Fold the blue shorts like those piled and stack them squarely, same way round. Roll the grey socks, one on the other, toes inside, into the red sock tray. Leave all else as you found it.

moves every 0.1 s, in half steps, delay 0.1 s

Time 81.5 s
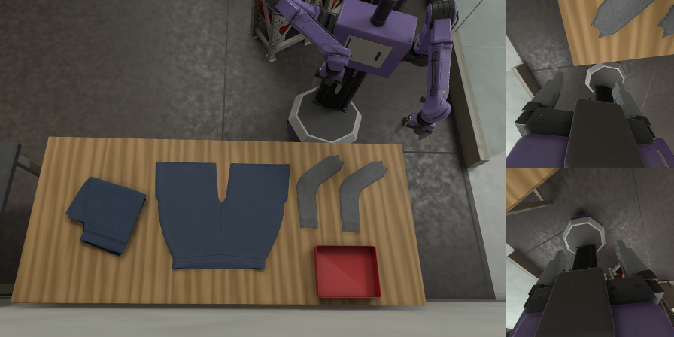C571 R593818457500600500405500531094e532749513 L680819401500600500405500532094e678730478

hold
B500500497
B502500491
B503500481
B505500471
L496500499 B506500461
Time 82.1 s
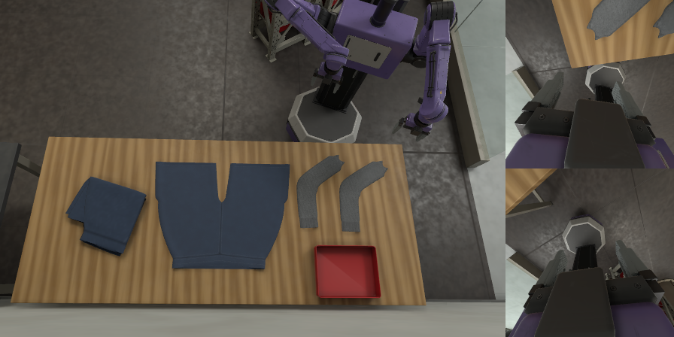C571 R589818458500600500407500536094e531749518 L673819399500600500407500536094e675730476

R498500501 B508500452
B509500444
B511499438
B512499431
L498500500 B513499426
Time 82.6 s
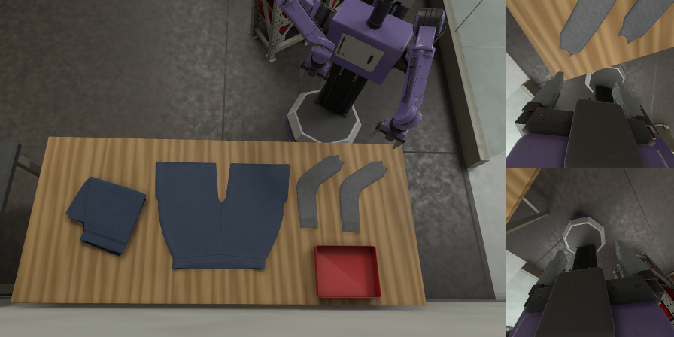C571 R574818468500600500416500555094e530749538 L644819392500600500416500555094e661730466

R498500501 B513499422
B513499420
B514499417
L500498502 B514499416
B514499416
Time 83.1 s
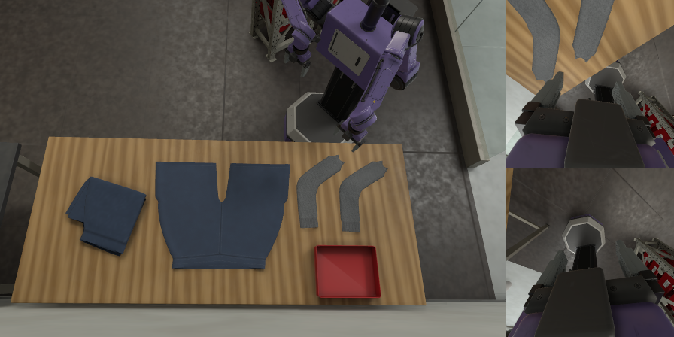C571 R556818486500600500436500577094e535749566 L601819393500600500436500577094e639730459

B514499419
B514499421
B513499425
B512499430
L502500500 B510499437
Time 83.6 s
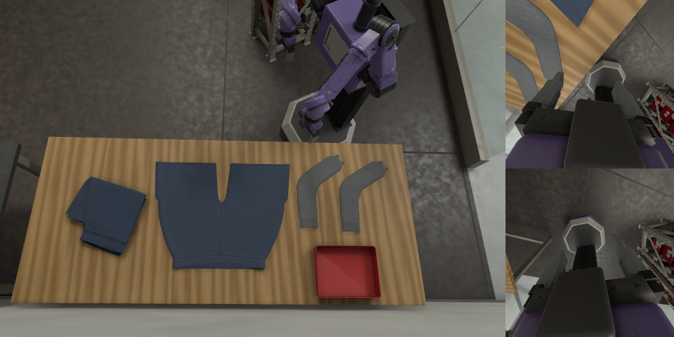C571 R545818507500600500460500592094e547749590 L561819405500600500460500592094e617730458

B509499443
B508499451
R502500499 L502500499 B507499459
R500500498 B506500469
B504500478
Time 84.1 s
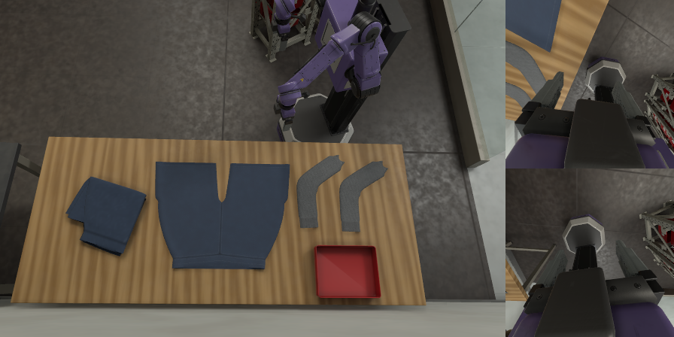C571 R542818521500600500476500597094e558749602 L540819418500600499476501597094e605730460

B502500488
R501498496 L503500497 B502500495
B507500500
L500500498 B515500501
R496502499 B524500501
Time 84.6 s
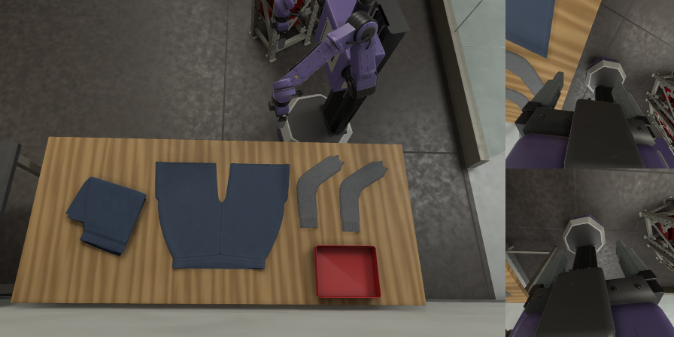C571 R539818522499600500478500598094e556749603 L536819419499600499479500598094e600730460

B532500501
B540500501
B548500501
B554500501
B559500500
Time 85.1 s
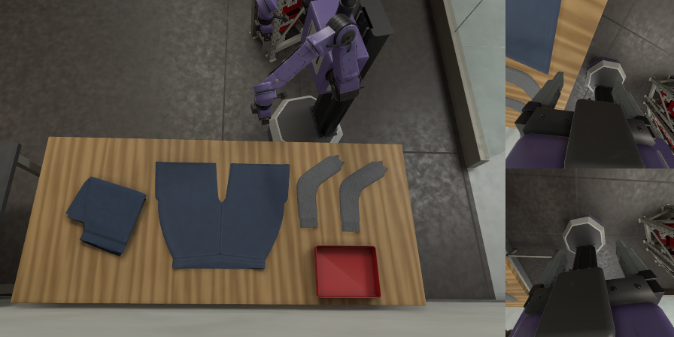C571 R517818518500600500478500598094e535749598 L514819414500600500479500598094e579730455

B564500500
B568500500
B571500500
B573500500
B573500500
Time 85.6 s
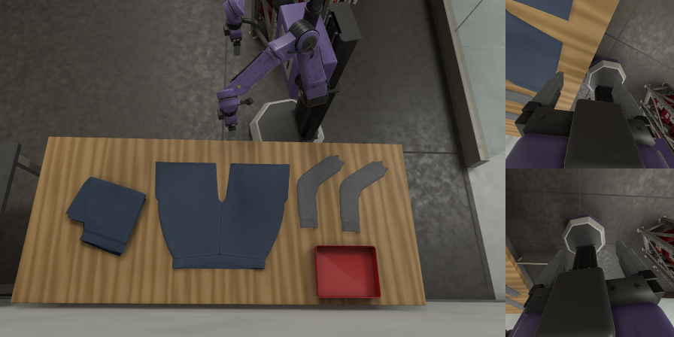C571 R482818510500600500478500598094e500749590 L479819407500600500479500598094e543730447

B572500500
B571500500
B569500500
B565500500
B560500500
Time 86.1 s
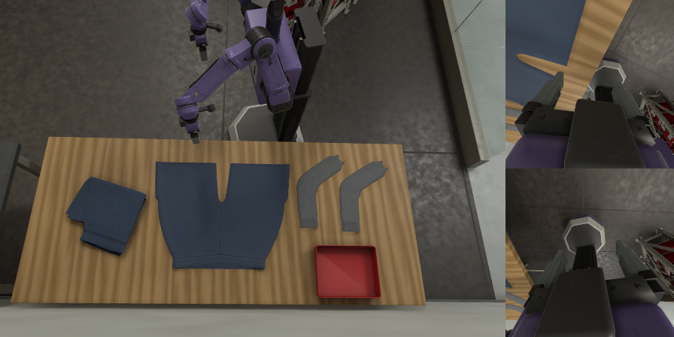C571 R446818502500600500478500598094e464749583 L442819399500600500479500598094e507730440

B554500500
B548500499
B541500499
B533500500
B525500500
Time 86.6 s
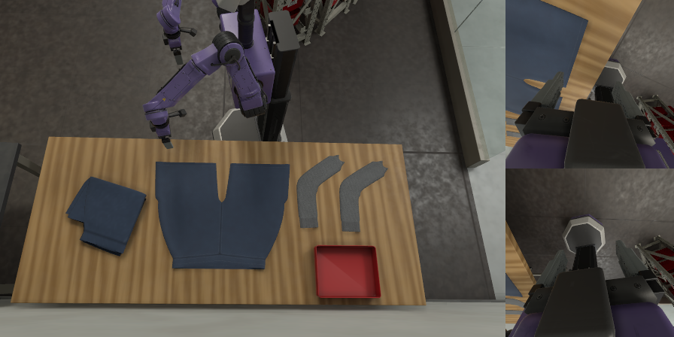C571 R422819497500600500479500598094e440749577 L418819394500600500479500598094e484730434

B516500500
B507500500
B503500504
B503500512
B506500523
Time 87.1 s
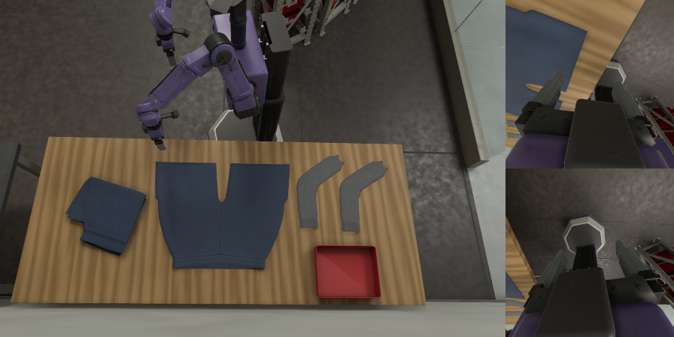C571 R418818495500600500477500597094e434749575 L416819392500600499477500597094e480730433

L499502498 B509500534
L499502496 B512500545
R499500496 B515500554
B517501562
B519501569
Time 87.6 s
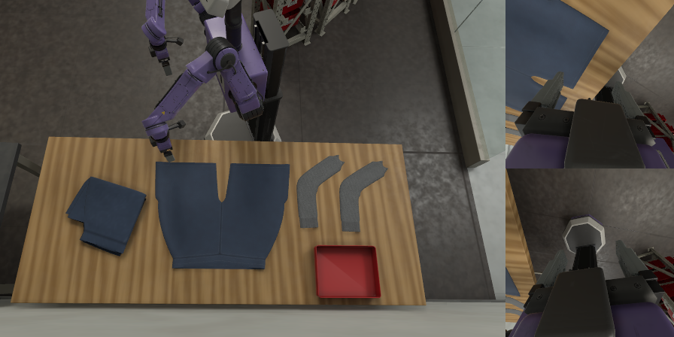C571 R411818477500600500461500592094e414749560 L426819375500600499461500592094e483730427

L500502498 B520501574
B521501578
L502500499 B522502582
B523502584
R500500498 B523502583
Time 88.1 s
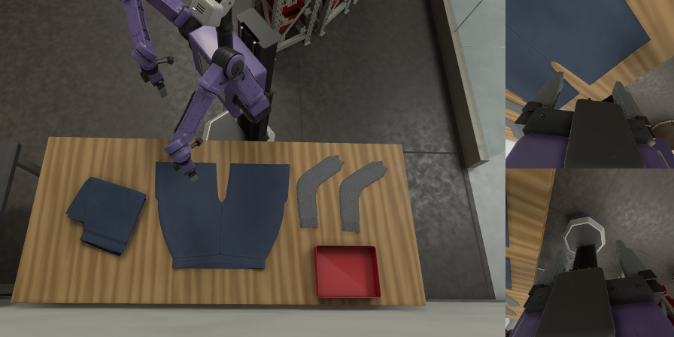C571 R406818446500600500437500577094e385749526 L450819353500600499437500577094e489730419

B522502581
B522502579
B521501574
B519501567
B516501560
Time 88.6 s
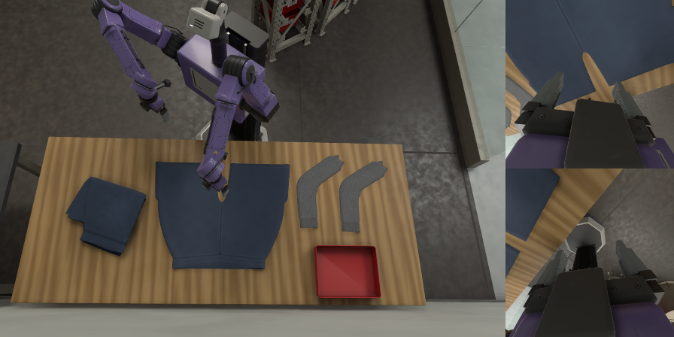C571 R410818416500600500418500557094e368749487 L478819338500600500418500557094e498730413

L500500502 B514501553
B512501543
B509501533
R500500502 L498500501 B506500522
R499500504 L498498501 B503500511
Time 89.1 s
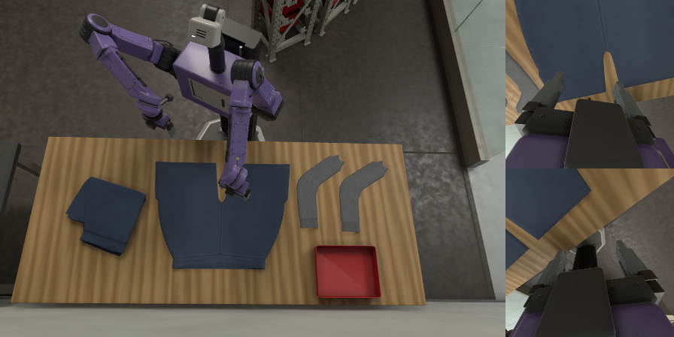C571 R416818400500600500410500544094e364749465 L494820334500600500410500544094e503730410

hold
L498498501
hold
R498500500
hold
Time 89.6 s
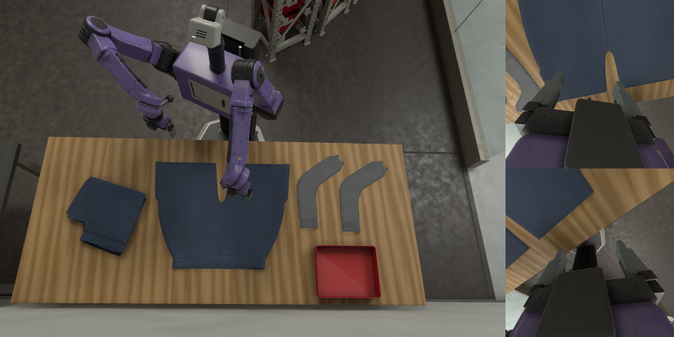C571 R416818400500600500410500544094e364749464 L495819334500600500410500544094e503730410

hold
hold
hold
B500500498
B500500491
B501500481
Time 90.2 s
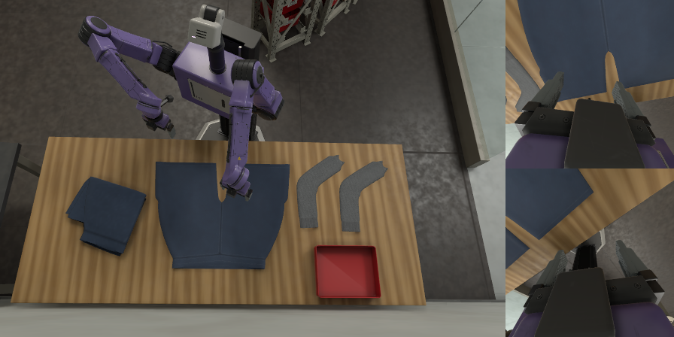C571 R415818401500600500410500544094e363749466 L494819334500600500410500544094e502730410

B502500471
R498500501 L496500501 B502500462
B502500454
B503500446
R500500502 B503500439
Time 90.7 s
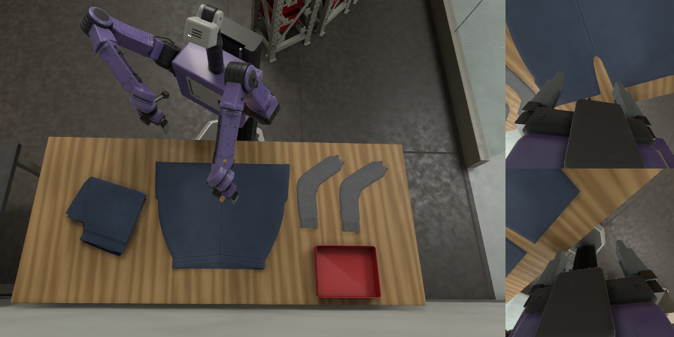C571 R407818409500600500417500555094e364749482 L477819332500600500417500555094e494730406

B503500433
B503500427
L498498501 B504500423
R500500502 B504500419
B504500417
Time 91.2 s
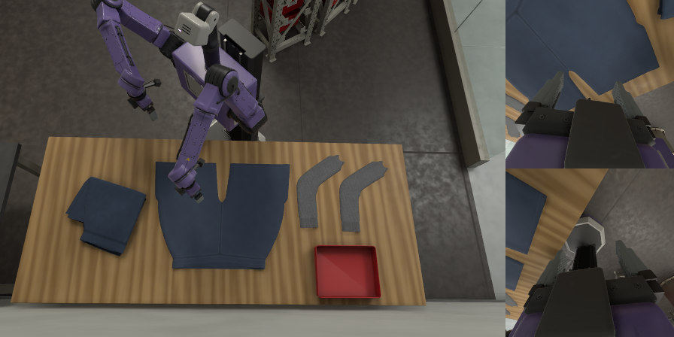C571 R395818428500600500434500575094e373749510 L442819336500600500434500575094e477730403

L500500500 B504500416
B505500416
B505500417
B504500419
B504500422
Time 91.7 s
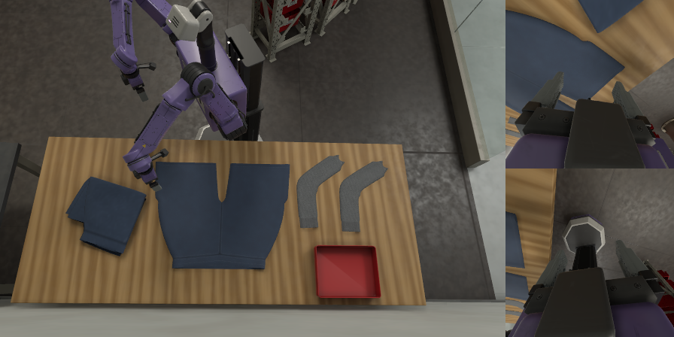C571 R387819454500600500459500591094e391749539 L404819352500600500459500591094e458730405

B504500426
B503500432
B503500439
B503500446
B503500453
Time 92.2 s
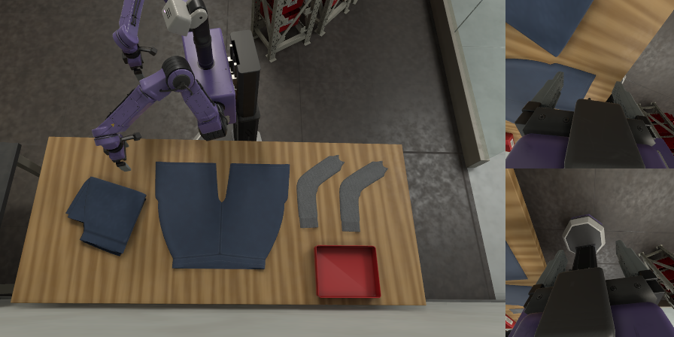C571 R386819476500600500483500599094e410749556 L378819373500600500484500599094e444730411

R500500498 L500500498 B502500462
B501500471
L503500497 B501500481
R500498498 B501500490
B505500497
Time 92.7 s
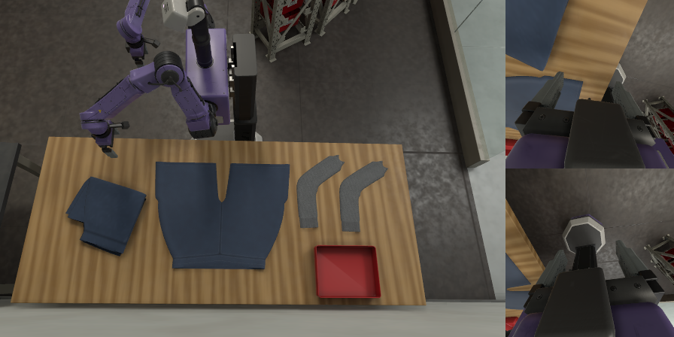C571 R388819486500600500495500600094e419749562 L368819384500600499495501600094e438730414

R499500498 B517500500
B532500501
B546500500
B554500499
B556500499
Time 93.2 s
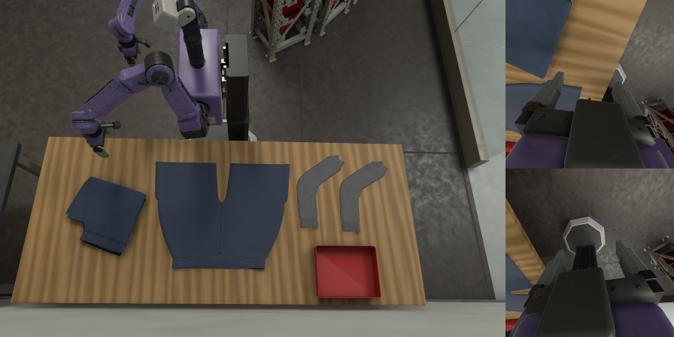C571 R373818484499600500495500600094e401749561 L353819383499600500495500600094e421730413

B551500499
B541500499
B527500499
B512500500
L508496500
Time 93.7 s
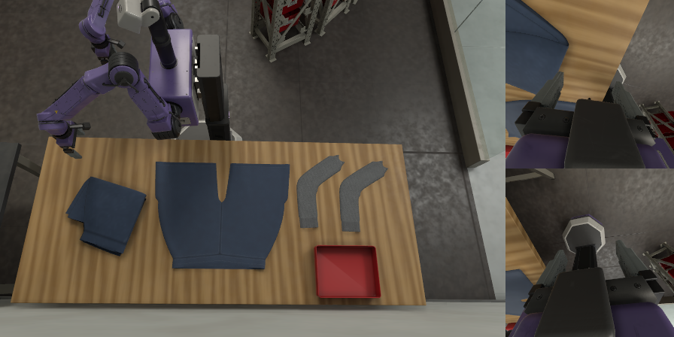C571 R351819484500600500495500600094e383749560 L331820382500600500495500600094e402730412

R508496500
hold
hold
hold
hold
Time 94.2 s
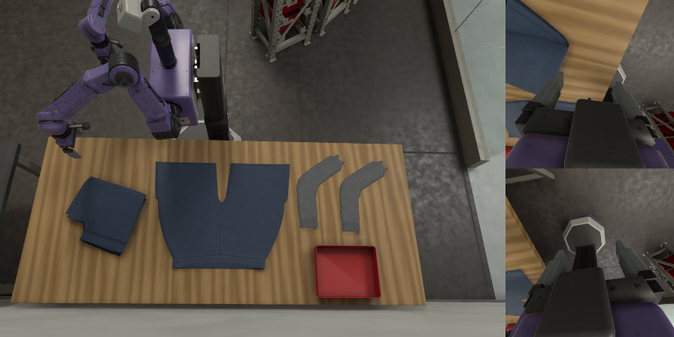C571 R352818483500600500495500600094e383749560 L332819382500600500495500600094e403730412

hold
hold
hold
hold
hold
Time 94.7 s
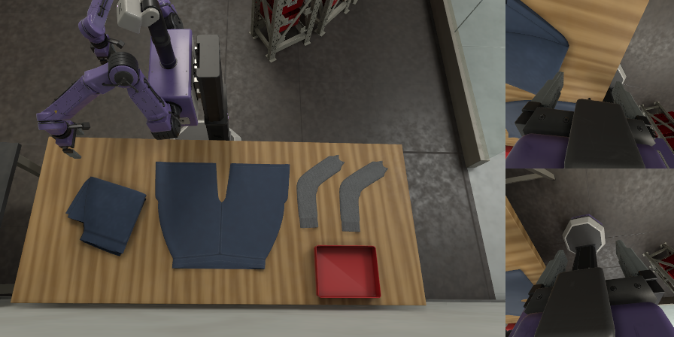C571 R352818483500600500495500600094e383749560 L332819382500600500495500600094e403730412

B500500503
B500500508
B500500514
B501500519
B501500525
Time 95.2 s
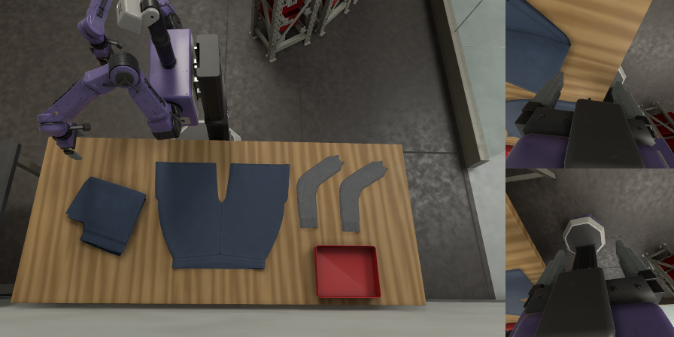C571 R351818481500600500492500600094e379749558 L334819379500600500492500600094e404730410

L500500498 B501500530
R500500498 B501500535
B501500540
B501500545
B501500549
